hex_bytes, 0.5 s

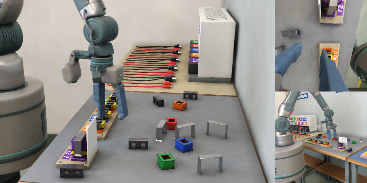R -101 404 1087, 0 100 0, -91 0 41, 56. Camera 481, 0 29 96, 100 0 0

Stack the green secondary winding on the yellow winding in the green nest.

95634C801812807CB1601
